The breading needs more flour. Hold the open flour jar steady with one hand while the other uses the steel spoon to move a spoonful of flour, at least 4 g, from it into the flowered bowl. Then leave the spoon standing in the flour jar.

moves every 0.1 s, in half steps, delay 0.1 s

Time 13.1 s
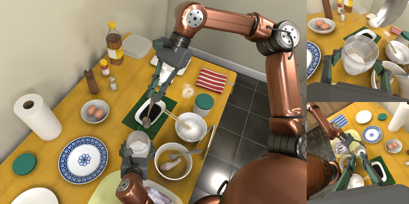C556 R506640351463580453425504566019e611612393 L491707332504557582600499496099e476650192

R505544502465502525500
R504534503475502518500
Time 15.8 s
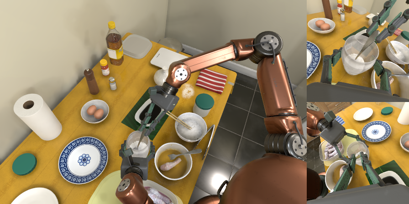C556 R499688342454570445427506569019e612630403 L491707332504557582600499496099e476650192

hold
R500500500500500500513
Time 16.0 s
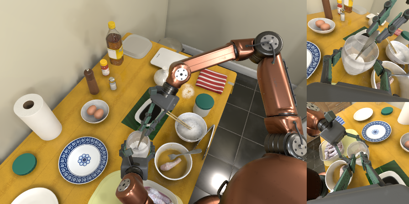C556 R499688342454570445427506569019e613630403 L491707332504557582600499496099e476650192

hold
hold
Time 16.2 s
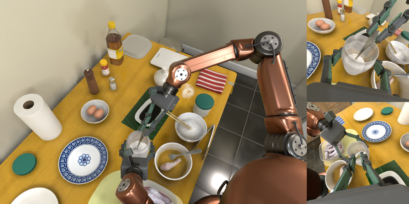C556 R499688342454570445427506569021e613630403 L491707332504557582600499496099e476650192

hold
hold
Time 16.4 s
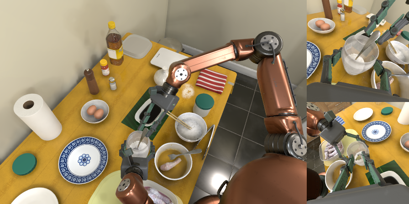C556 R499688342454570445427506569032e612631403 L491707332504557582600499496099e476650192

hold
R500498500502500499500
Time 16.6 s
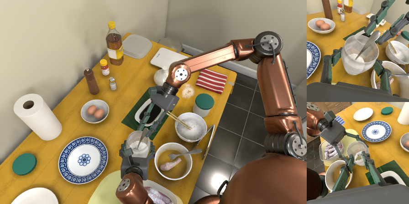C556 R499688342454570445427506569032e612631403 L491707332504557582600499496099e476650192

R501498497506498495500
R501498497515498489500
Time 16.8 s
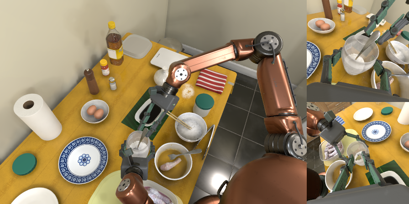C556 R499688342454570445427506569032e612630403 L491707332504557582600499496099e476650192

R501498497525496482500e460448470
R499496498533496476500
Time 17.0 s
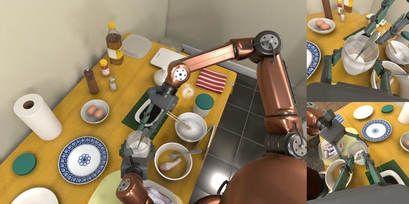C556 R499688342457573448427506568032e611629402 L491707333504557582600499496099e476650192

R500496500537496471500
R501494502539496470500
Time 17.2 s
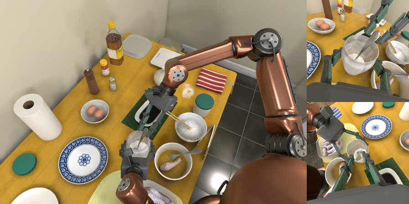C556 R499688342462580453426505568032e608625400 L491707333504557582600499496099e476650192

R501494502540496468500
R501494502541496470500
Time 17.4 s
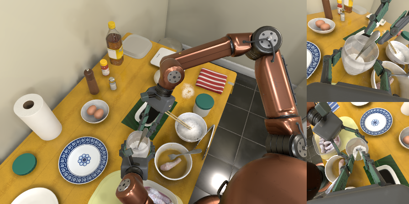C556 R499687342469587461426504567032e603620396 L491707333504557582600499496099e476651192

R500494500541496470500
R500494500541496470500
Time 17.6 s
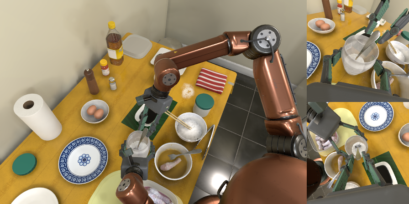C556 R499687342477593471425503567032e597615392 L491707333504557582600499496099e476651192

R503494501541496470500e422446419
R502494499540496468503
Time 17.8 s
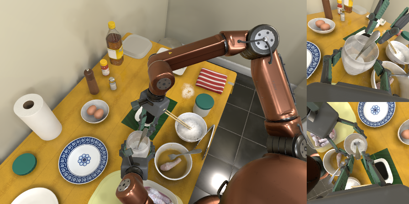C556 R499687342485597481425502566032e591611386 L491707333504557582600499496099e476651192

R502492499541494470503
R500492500537496471503e427476426
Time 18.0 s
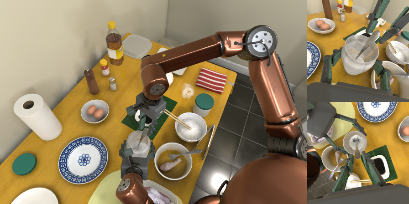C556 R499686342493599491424501565033e585607380 L491707333504557582600499496099e476651192

R501494502531496477500e438490443
R500494500523498483500
